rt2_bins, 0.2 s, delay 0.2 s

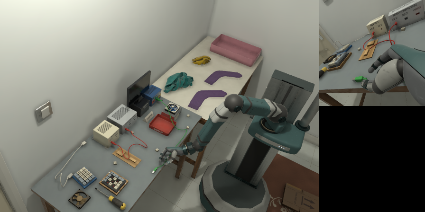R 558 -455 37, 92 -10 -38, -12 -99 -4, 11, tips 15 28 124, 15 66 125, 6 44 74. Base. Camera 1482 -90 1388, -67 -32 -68, -51 85 10

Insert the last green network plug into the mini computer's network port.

0 139 124 122 127 127 129 224 128 128 128 128 128 128 128 128 128 128 128 128
